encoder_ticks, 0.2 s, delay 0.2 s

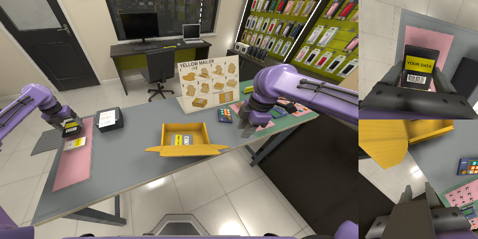R joints 141 61 57 116 -26 -113 -2, 425 -252 163, -1 0 -100, 100 -4 -1, 36. L joints 99 69 82 64 -54 -107 -126, 545 568 49, 6 3 -100, 41 -91 0, 76. Torso joints 673. Base. Head 0 46. Camera 132 1 530, 70 0 -72, 0 -100 0
3651,2738,2701,3367,1747,761,2030,36,3173,2829,2984,2778,1430,827,612,76,673,0,0,2048,2047,2570

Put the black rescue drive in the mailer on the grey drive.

3650,2739,2701,3368,1745,763,2029,36,3285,2829,2998,2950,1534,647,960,73,674,0,0,2048,2047,2570
